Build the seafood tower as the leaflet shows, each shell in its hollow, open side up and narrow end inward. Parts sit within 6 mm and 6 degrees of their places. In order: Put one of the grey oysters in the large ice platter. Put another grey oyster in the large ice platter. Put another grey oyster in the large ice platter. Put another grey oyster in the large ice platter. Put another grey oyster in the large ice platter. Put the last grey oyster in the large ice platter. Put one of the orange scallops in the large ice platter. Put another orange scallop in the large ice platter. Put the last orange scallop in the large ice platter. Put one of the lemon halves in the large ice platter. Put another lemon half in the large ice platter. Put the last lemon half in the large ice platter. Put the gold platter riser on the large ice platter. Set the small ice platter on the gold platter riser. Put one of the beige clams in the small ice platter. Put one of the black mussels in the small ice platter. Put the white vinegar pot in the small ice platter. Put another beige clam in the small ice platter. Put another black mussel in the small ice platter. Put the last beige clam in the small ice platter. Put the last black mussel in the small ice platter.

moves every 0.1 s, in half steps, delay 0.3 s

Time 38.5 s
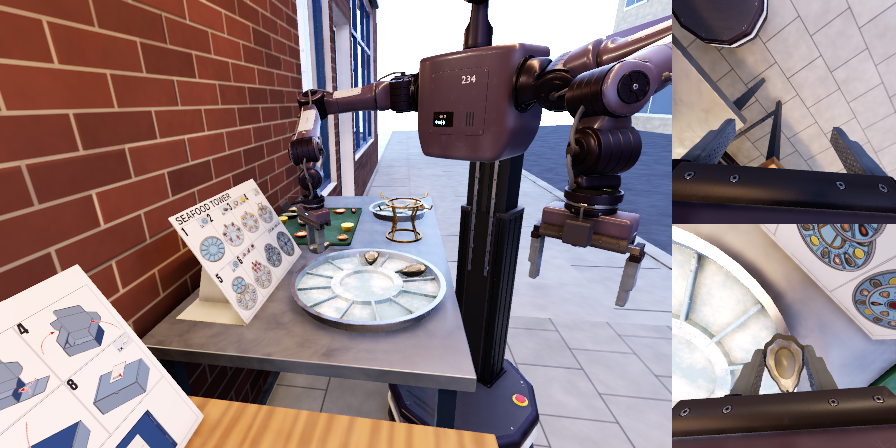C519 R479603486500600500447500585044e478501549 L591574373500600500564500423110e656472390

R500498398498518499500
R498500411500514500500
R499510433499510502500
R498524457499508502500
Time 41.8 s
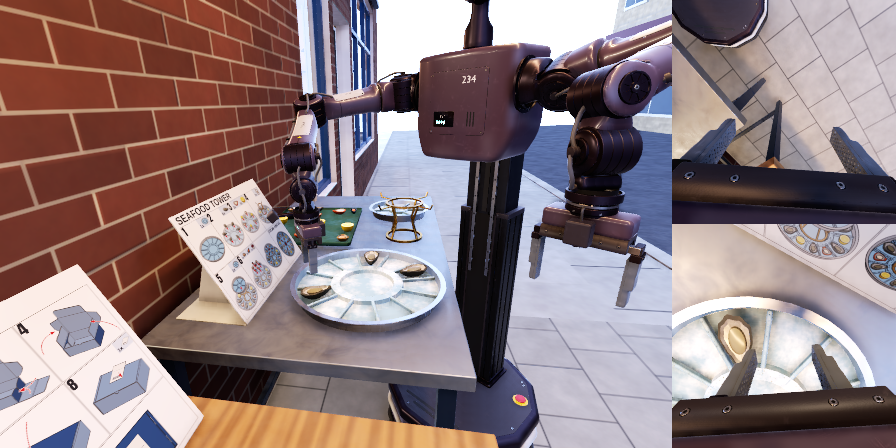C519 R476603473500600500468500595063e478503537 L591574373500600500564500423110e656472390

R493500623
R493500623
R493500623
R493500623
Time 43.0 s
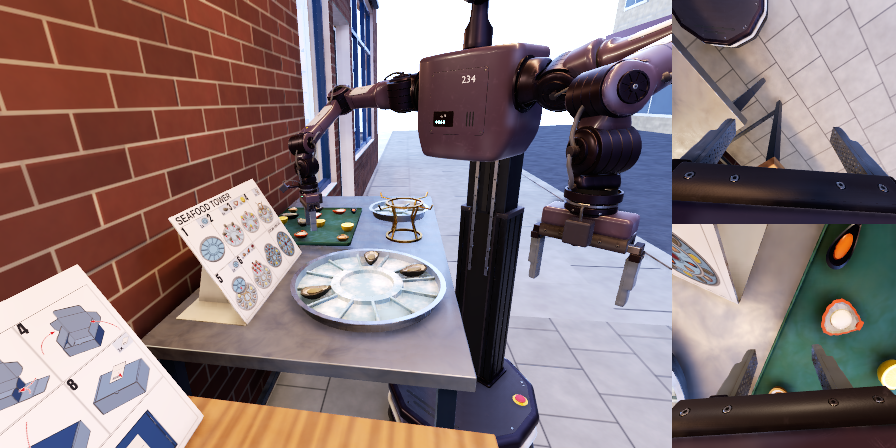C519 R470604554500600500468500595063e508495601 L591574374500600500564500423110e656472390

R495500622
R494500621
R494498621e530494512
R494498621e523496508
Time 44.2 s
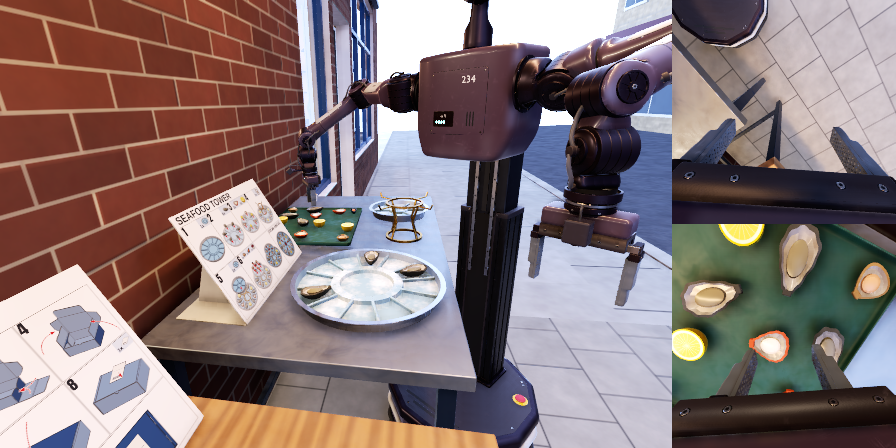C519 R465604630500600499468501595063e524491610 L591574374500600500564500423110e656472389

R501498527
hold
R504498502
hold
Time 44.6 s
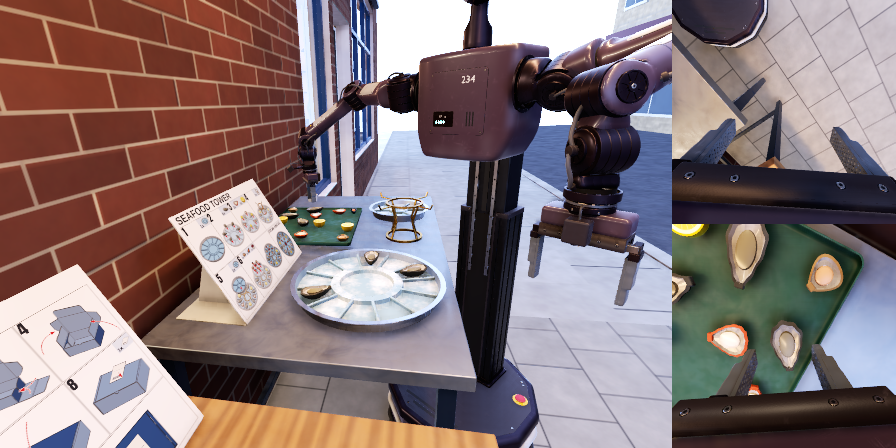C519 R464604642500600500468500595063e519492608 L591574374500600500564500423110e656472390

hold
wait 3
R504498497
hold
hold
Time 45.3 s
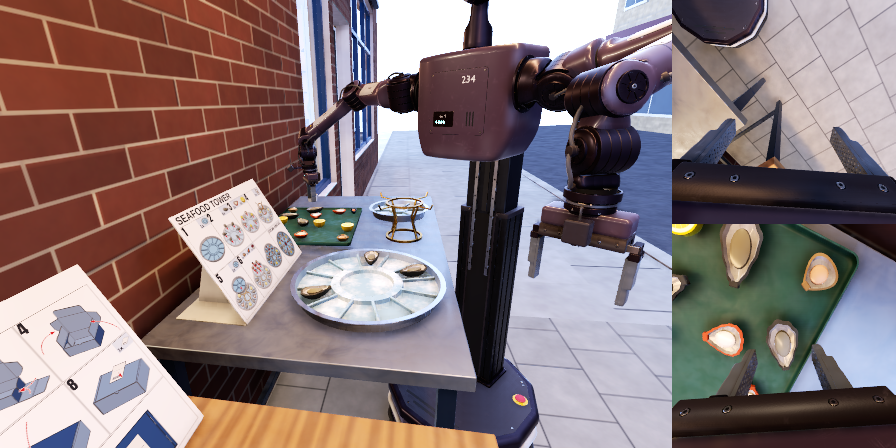C519 R464604642500600500468500595063e519492608 L591574374500600500564500423110e656472390

hold
R503510499
R501524498
R499540497500498500500
R501550498
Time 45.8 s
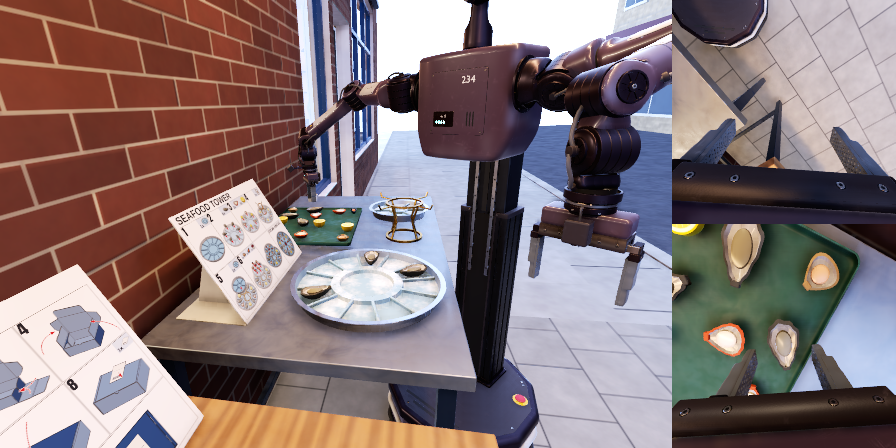C519 R464604641500600500468500595063e519493608 L591574374500600500564500423110e656472390

R501542498e472510480
R501524498e478502485
R504510500
hold
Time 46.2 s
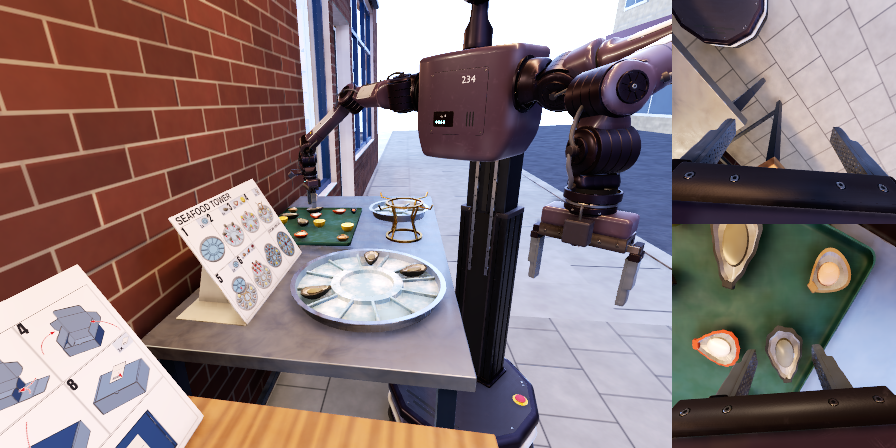C519 R464615641501600500468500595063e513496604 L591574374500600500564500423110e656472389

hold
R502496501499498502475
hold
R503498499500500500500
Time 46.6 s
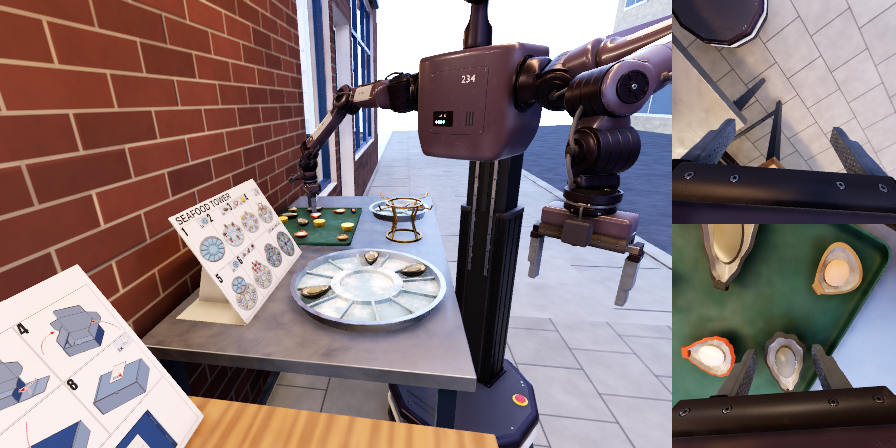C519 R464616641500600500468500595063e511496604 L591574374500600500564500423110e656472389

hold
hold
hold
hold
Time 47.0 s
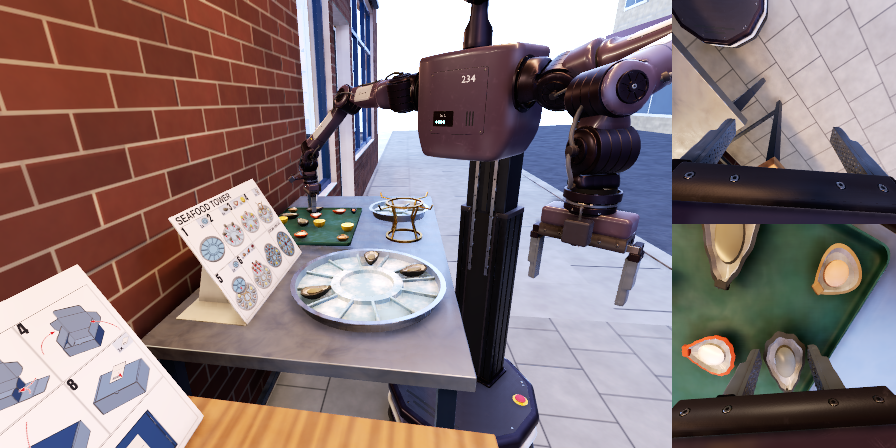C519 R464616641500600500467500594045e512496604 L591574374500600500564500423110e655472389

R502492501
R502482501
R504466500
R503452499e520474514
R503448499
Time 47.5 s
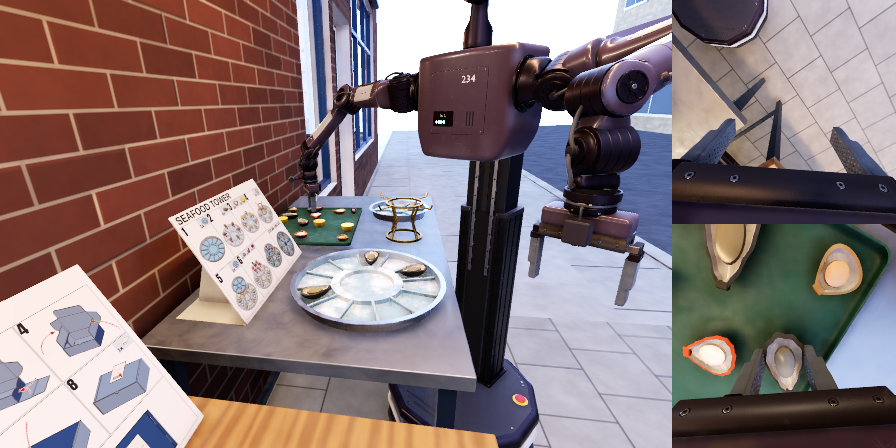C519 R464615641500600500467500594044e513495604 L591574374500600500564500423110e655472389

R503456499
R503470499
R503482499
R502490501
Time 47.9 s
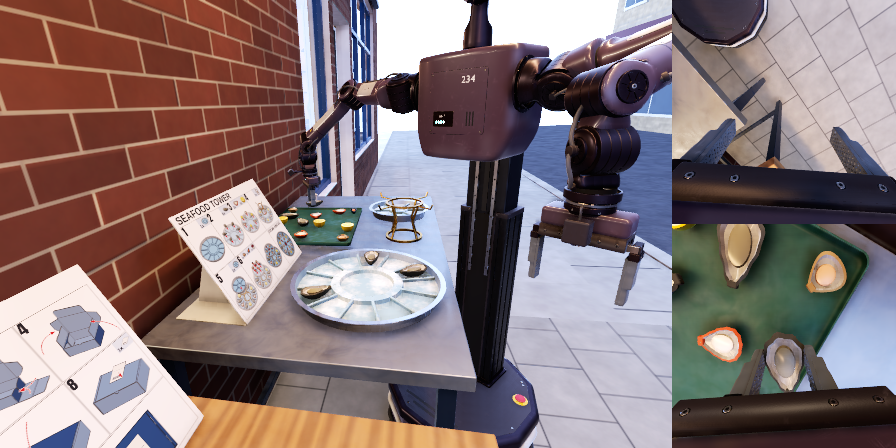C519 R464604641500600500467500594044e517490607 L591574374500600500564500423110e656472390

hold
hold
hold
R502498490502502501500
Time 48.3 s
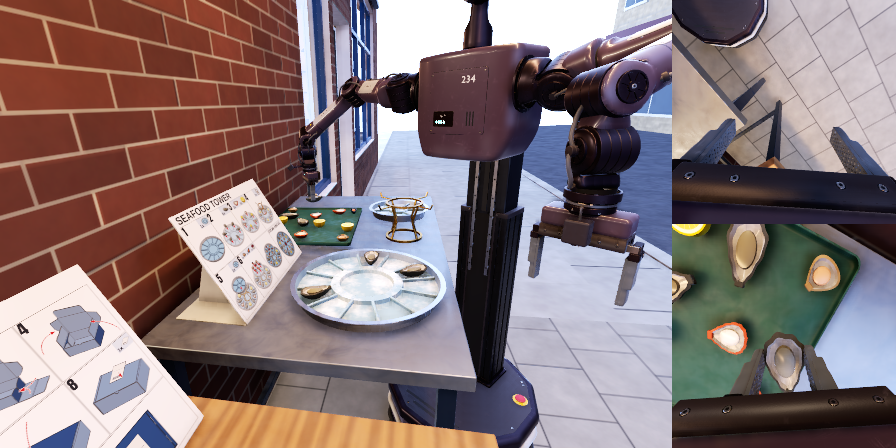C519 R464602641500600500467500594044e518489607 L591574374500600500564500423110e655472389

R505498476502504501500
R509498453500508500500
R512498433500514500500
R514498409500518500500
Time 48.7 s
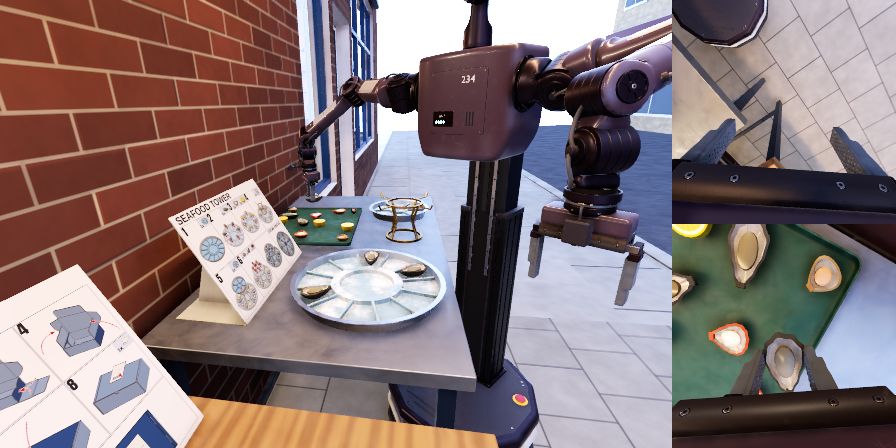C519 R465602637500600501469500595044e519488608 L591574374500600500564500423110e656472389

R517498391500522500500e532498513
R515498383499522502500e526504510
R518498382498522499500e511506505
R518498382498522499500e500506500
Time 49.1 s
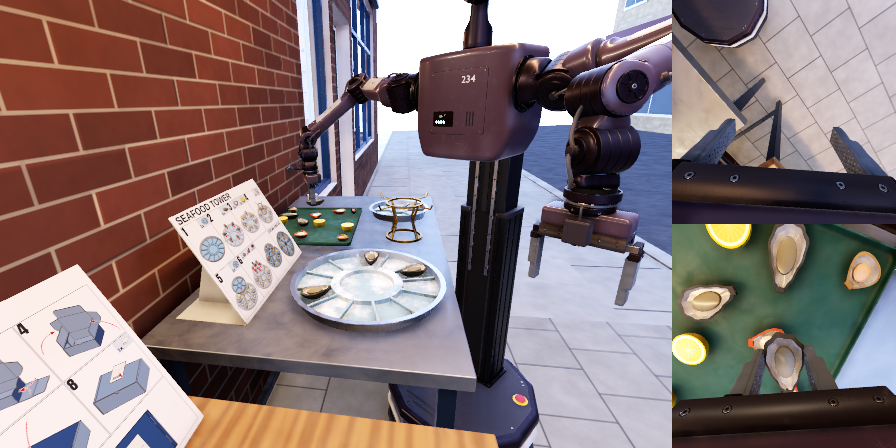C519 R467602616499600501484499599044e526486611 L591574374500600500564500423110e656472389

R516498382500522500500e492512498
R517498384500524500500
R516498382498524499500
R520500383498522499500
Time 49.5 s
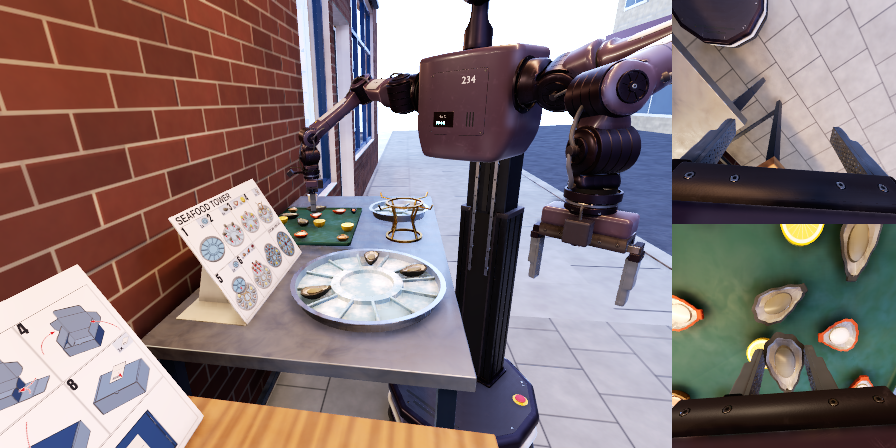C519 R471602589499600501501499600044e527488611 L591574374500600500564500423110e656472390

R518498382500522500500
R515498383500524500500
R515498383500524500500
R515500383500522500500
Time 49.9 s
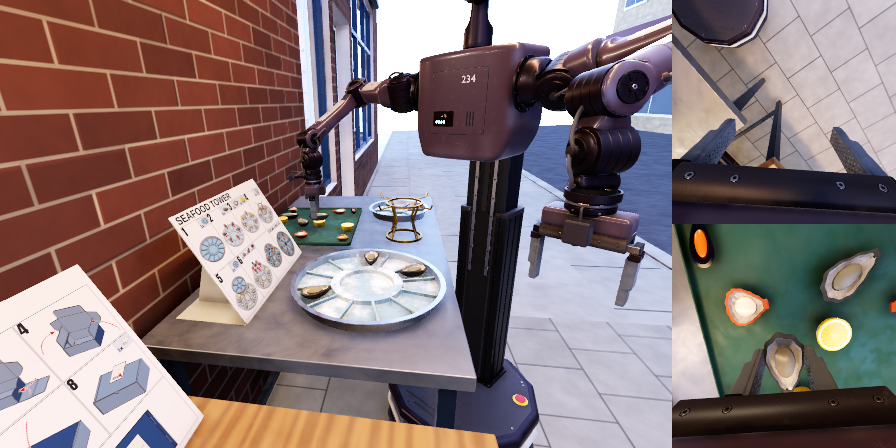C519 R474602566500600501516499599044e519491608 L591574373500600500564500423110e655472389

R518500382500522500500
R518498382498524499500
R517498384498524499500
R517498384500522500500e427520408
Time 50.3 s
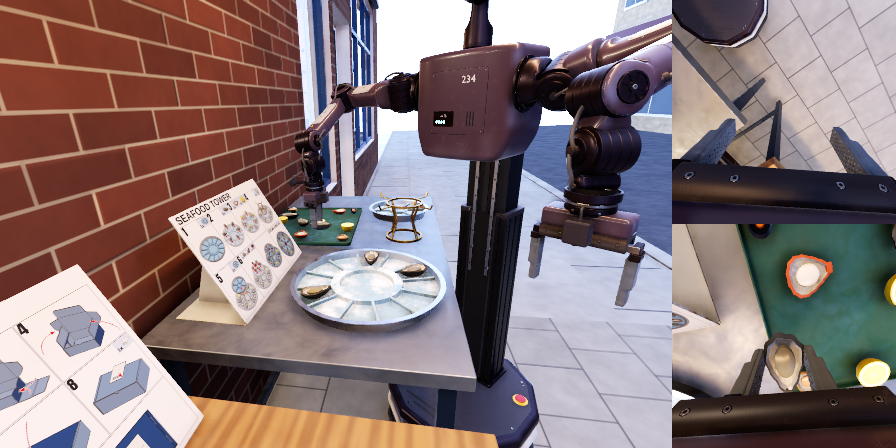C519 R477602540500600501533499594044e504496598 L591574373500600500564500423110e656472390

R515498383500522500500
R515498385500524500500
R517500389500524500500
R516498397499520502500
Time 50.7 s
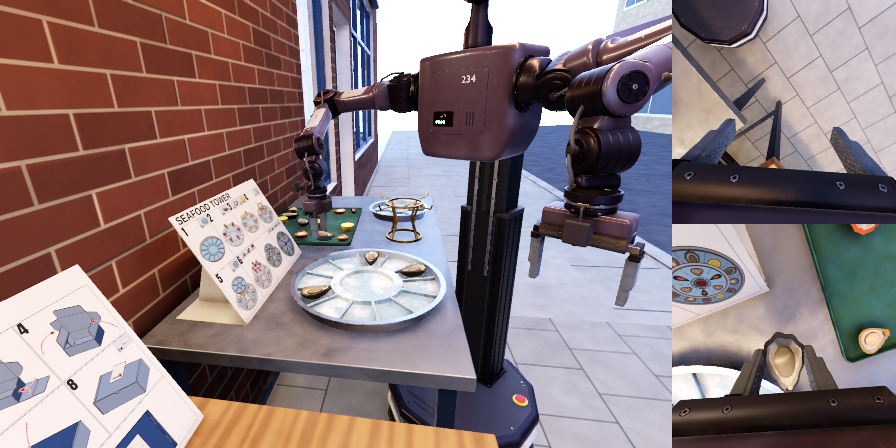C519 R481602510500600501551499586044e488500579 L591574373500600500564500423110e656472390

R515500412499518502500
R511512434498514499500e485512424
R507524457498508499500
R503536479
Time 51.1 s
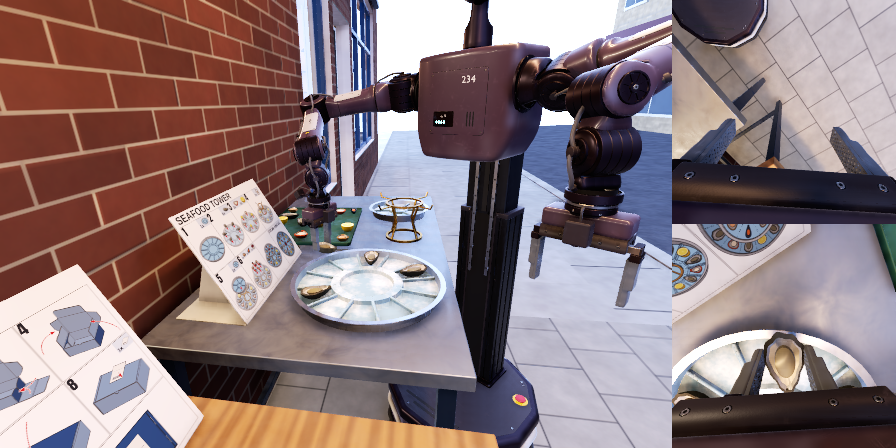C519 R484603491500600501563499578044e480505558 L591574373500600500564500423110e656472390

R502544496
R501536503
R500522504500502500510
R498510504500502500508
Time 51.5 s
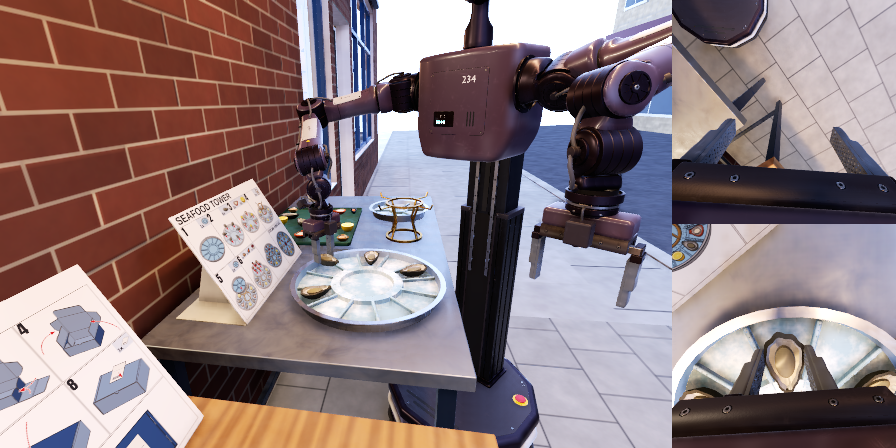C519 R485610484500600500566499575044e480508550 L591574373500600500564500423110e656472390

hold
hold
R502500501
hold
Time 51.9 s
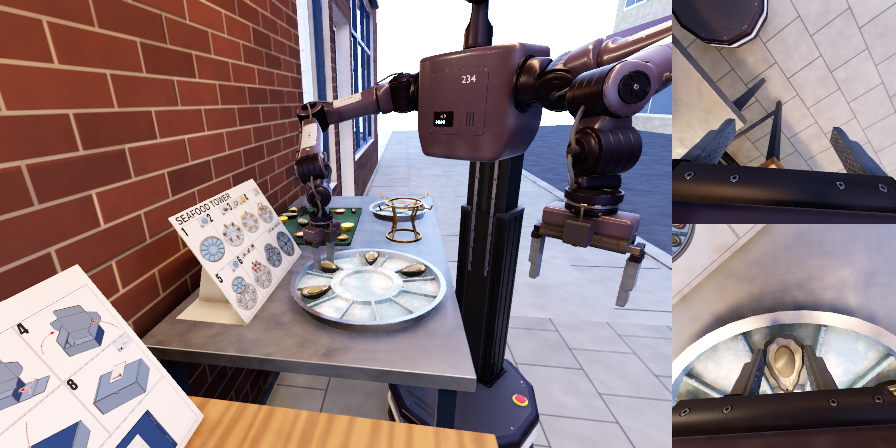C519 R485613484500600500566499575054e480509550 L591574373500600500564500423110e656472390

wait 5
R500500504
hold
hold
hold
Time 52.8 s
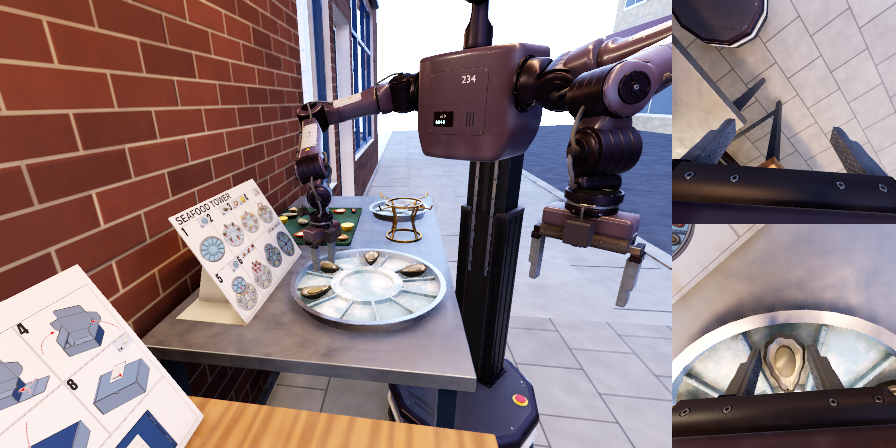C519 R485614484500600500566499575052e480510550 L591574373500600500564500423110e656472390

R499486502
R500472504499500502511
R498458513
R493450523
R488464548500504500500
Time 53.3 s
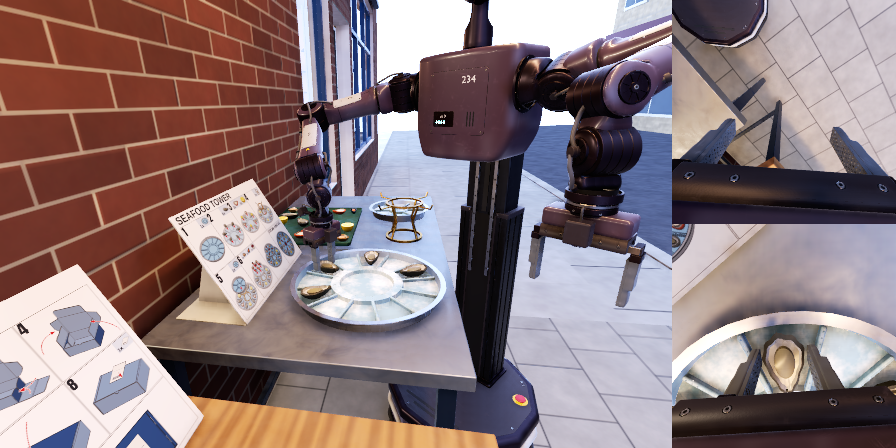C519 R485612485500600500566500575052e480508551 L591574373500600500564500423110e656472390

R482482576500508500500
R477494600500510500500
R475500614500510500500
R474502620500510500500
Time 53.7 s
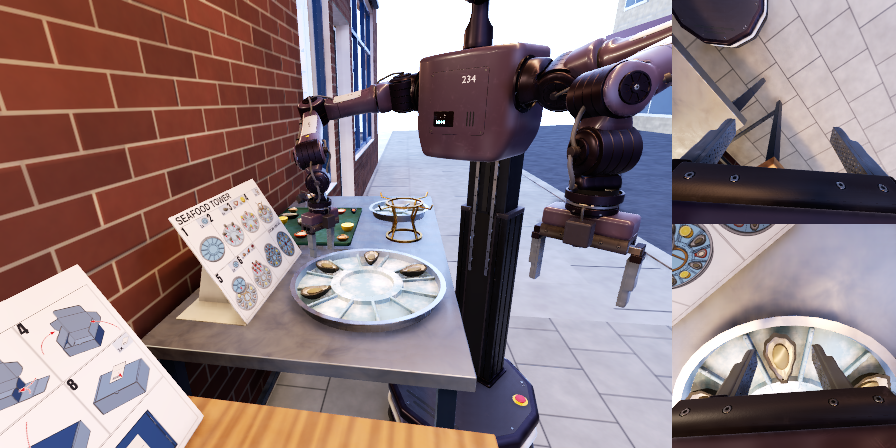C519 R482603495499600500569500573063e482504563 L591574373500600500564500423110e656472390

R472500620500510500500
R473500618500510500500
R473500618500510500500
R473500618500510500500
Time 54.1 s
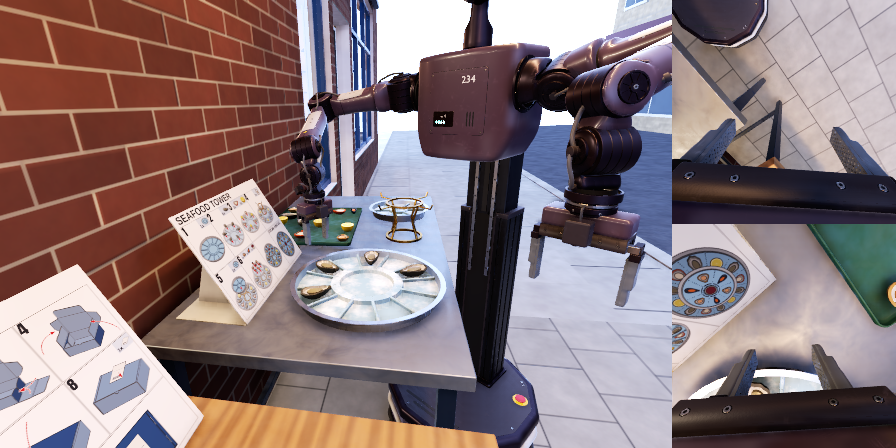C519 R476603520499600500574501567063e492500585 L591574374500600500564500423110e656472390

R472500620500510500500
R472500620500512500500
R473500618500512500500e547490536 Le498498499
R473500618502510501500e542494529
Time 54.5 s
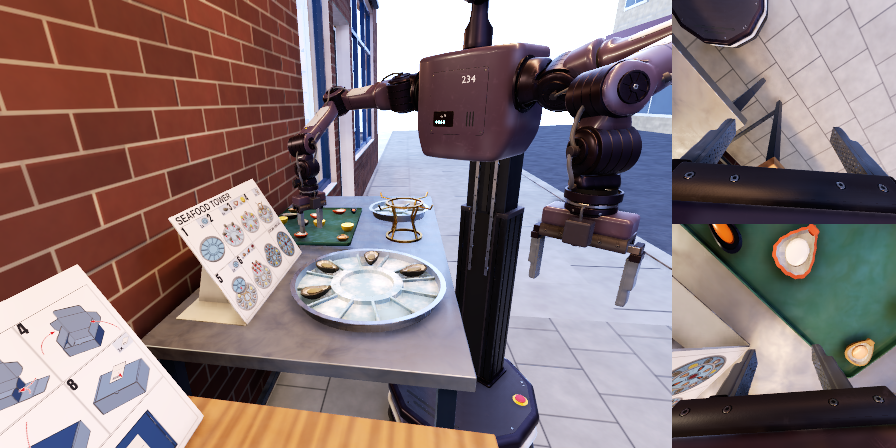C519 R469604547500600500579500561063e505495599 L591574373500600500564500423110e656472390

R475498614500510500500e533494520
R476498611500510500500
R479500601502510501500
R483500583502508501500
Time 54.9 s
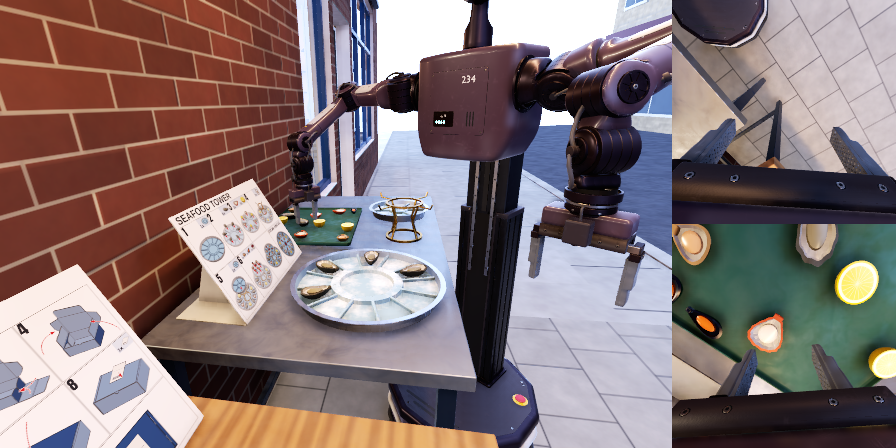C519 R464604570500600500583500555063e515493606 L591574374500600500564500423110e656472390

R485498564500506500500
R490498544
R497498525
R499498511
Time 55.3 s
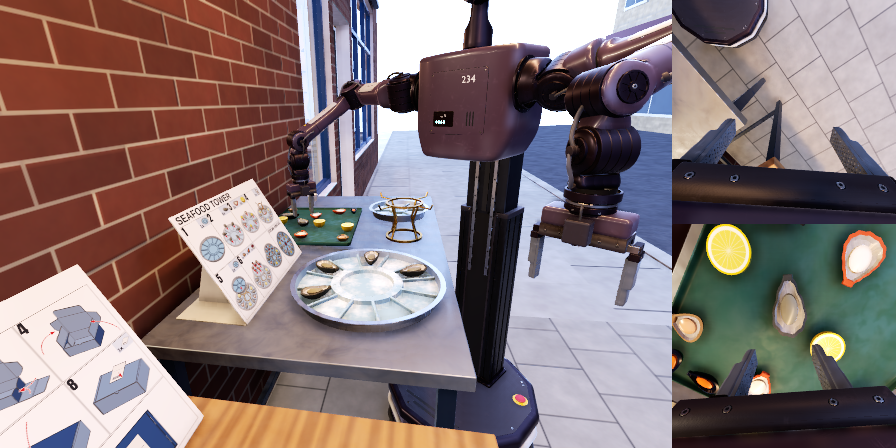C519 R459604590500600500587500550063e517491607 L591574374500600500564500423110e656472390

hold
hold
hold
hold
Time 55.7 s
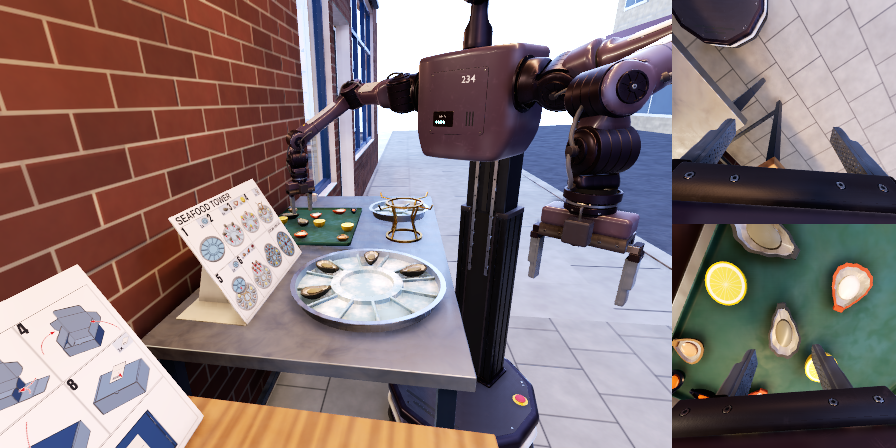C519 R457604595500600500587500549063e517491607 L591574374500600500564500423110e656472390

hold
R503498499
hold
R503498499
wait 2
R504510502500502500500
R504524502
R504542502500502500500
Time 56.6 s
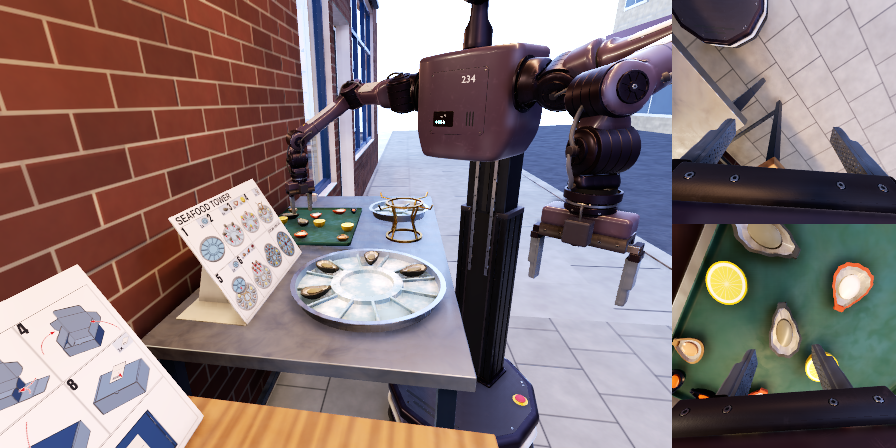C519 R458604595500600500587500549063e517491607 L591574374500600500564500423110e656472390

R502550501499502502500
R502542501
R502524501
R504510502
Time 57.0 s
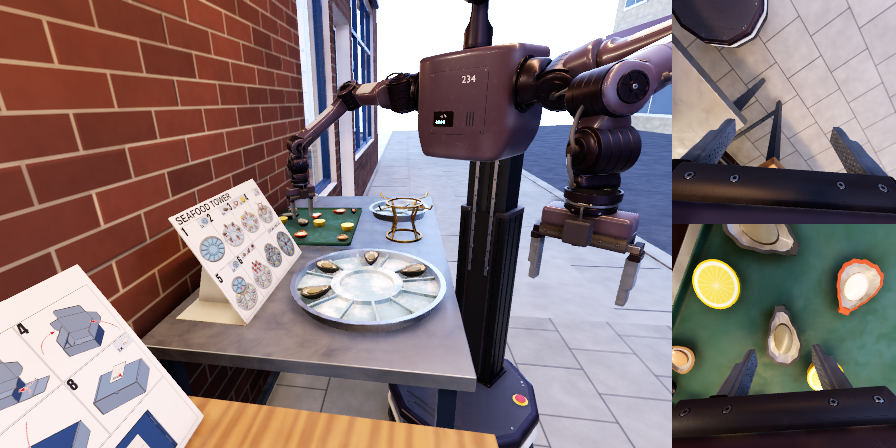C519 R458614595500600500588500547063e513493605 L591574374500600500564500423110e656472390

hold
R503498499
R503498499500500500475
hold
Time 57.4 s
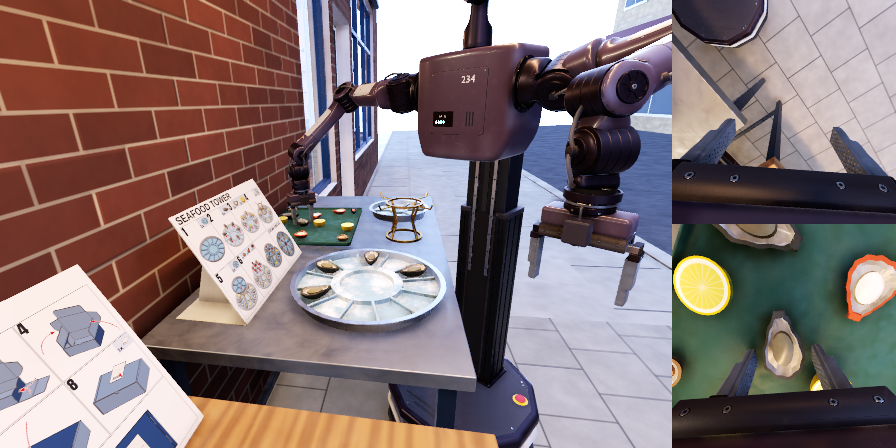C519 R458616596500600500588500547063e511493603 L591574374500600500564500423110e656472390

hold
hold
hold
hold
R503496499
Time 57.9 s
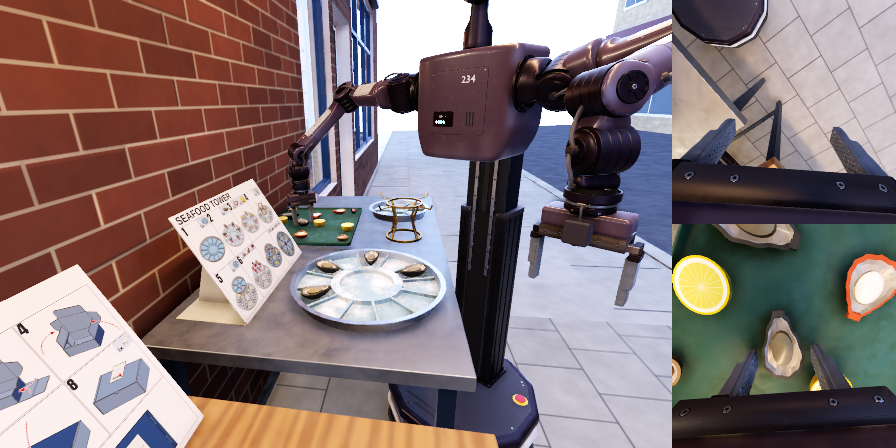C519 R458616596500600500588500547046e511493603 L591574374500600500564500423110e656472390

R501490498
R500482500
R502466501
R504452502e527496517
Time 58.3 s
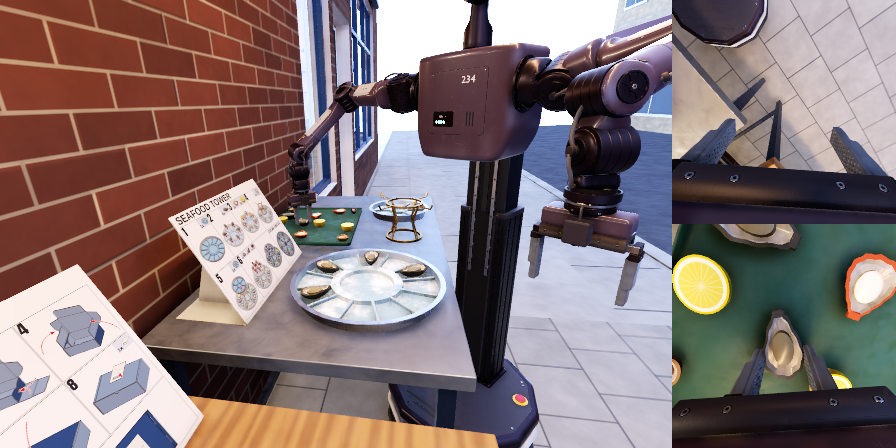C519 R458615595500600500588500547044e511493604 L591574374500600500564500423110e656472390

R504452500
R503458499
R502470501
R502480501
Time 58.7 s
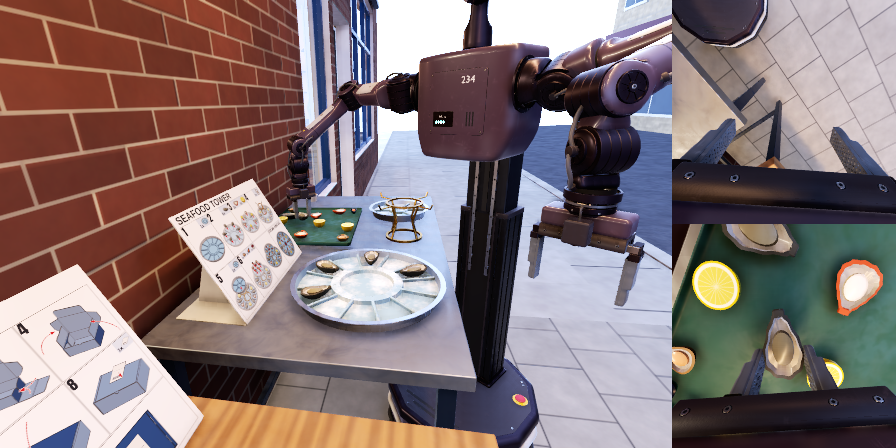C519 R458607595499600500588501547044e517492607 L591574374500600500564500423110e656472390

hold
hold
hold
R508498488
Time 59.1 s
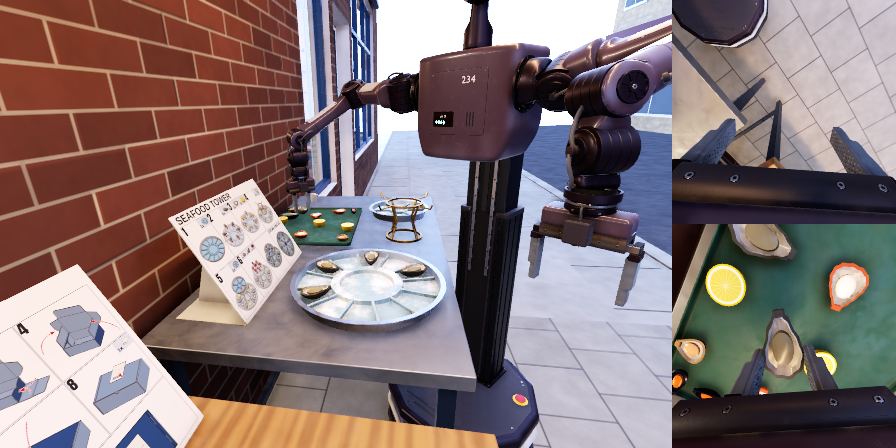C519 R458602595500600500588500547044e519491608 L591574374500600500564500423110e656472390

R515498474
R527498453500498500500
R539498432500494500500
R549496410500494500500
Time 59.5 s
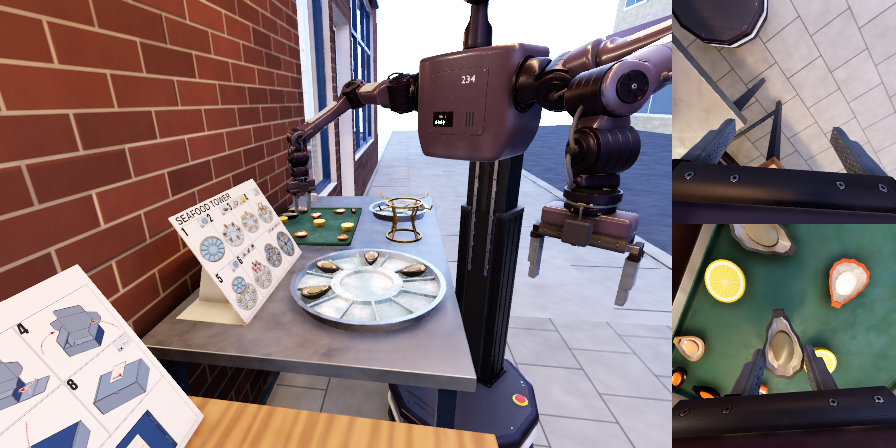C519 R460603591500600500588500548044e519491608 L591574374500600500564500423110e656472390

R558498397500494500500e496508498
R560498391500492500500e486512493
R560498391500492500500e475510488
R560498391498494499500e463512480
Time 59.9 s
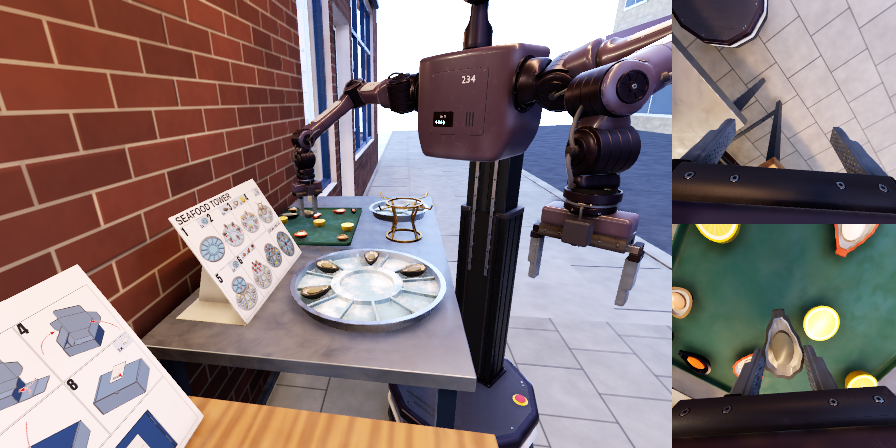C519 R469603574500600500586500551044e520491608 L591574374500600500564500423110e656472390

R559500389498494499500
R559500391500492500500
R560498391500492500500
R560498391498492499500
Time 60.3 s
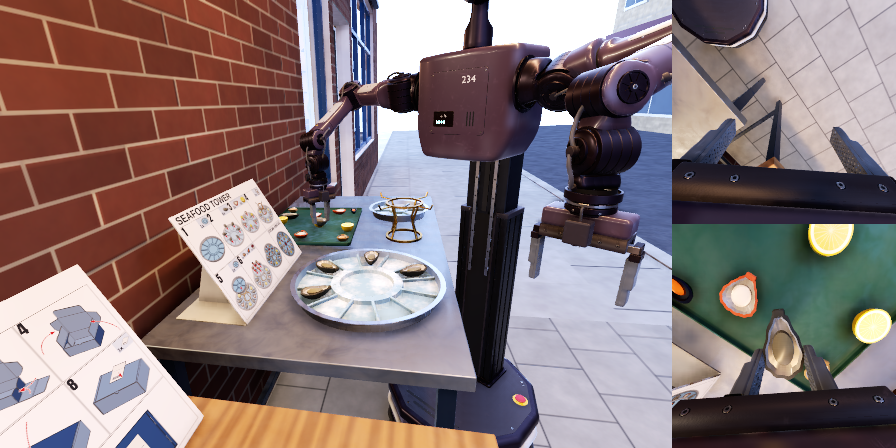C519 R484602546500600500583500556044e512493604 L591574373500600500564500423110e656472390

R560498391498492499500
R560500391500494500500e417528399
R560500391500494500500e421526383
R559498391500492500500
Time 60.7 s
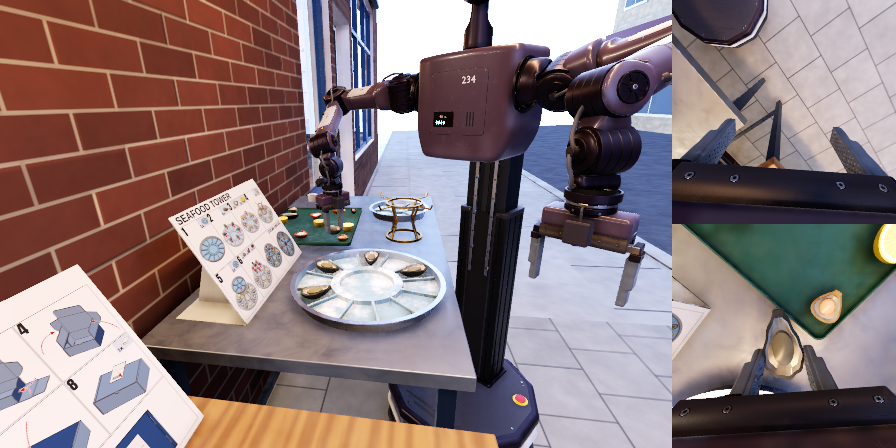C519 R497603522500600500579500561044e497499591 L591574373500600500564500423110e656472390

R560498391501492498500
R558498392500494500500
R560498391498494499500e478518355
R562498392498492499500e492504348
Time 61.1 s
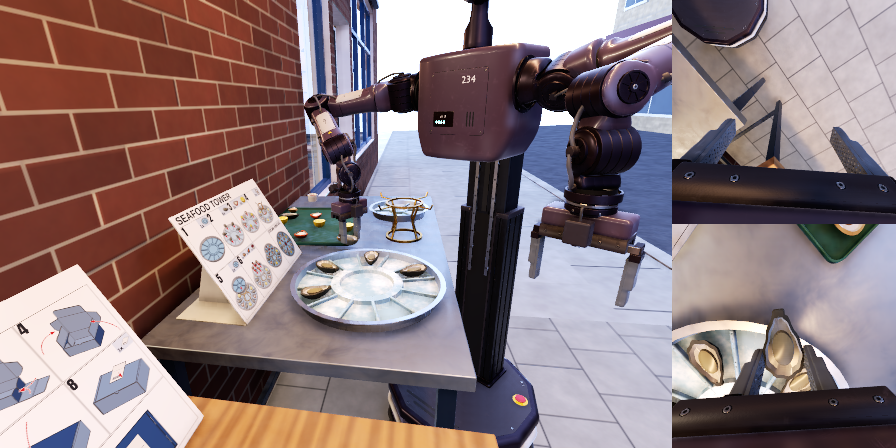C519 R508603500500600501576500565044e482505563 L591574373500600500564500423110e656472390

R560498391500492500500e506486343
R560498393500492500500e520484355
R558498392497492501500e536492369
R560498393498494499500e548488375
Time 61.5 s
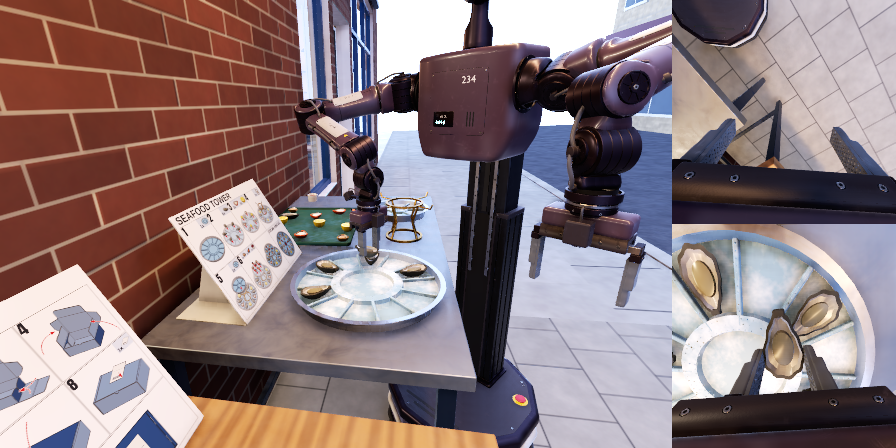C519 R522603476500600501572499569044e480507529 L591574373500600500564500423110e656472390

R559498395498494499500e556488387
R553498401498492499500
R549500410498494499500
R539508432499496502500
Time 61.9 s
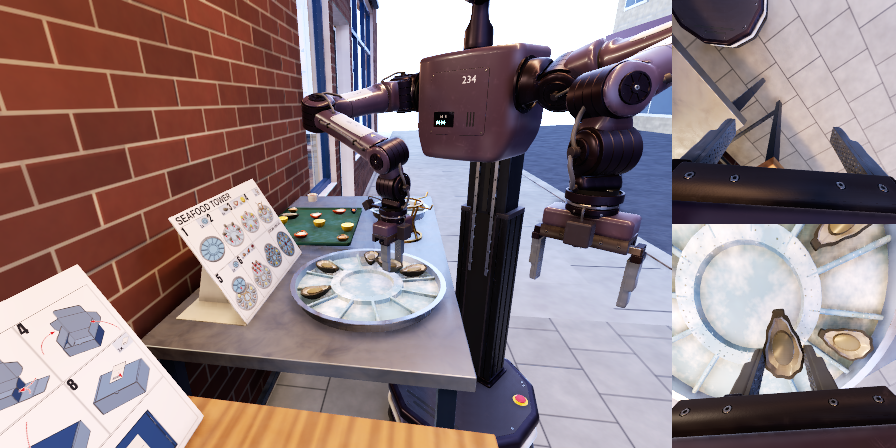C519 R534603451500600500569500573044e490504501 L591574373500600500564500423110e656472390

R527520453499496502500
R513536477
R504544495
R501538503498500499500
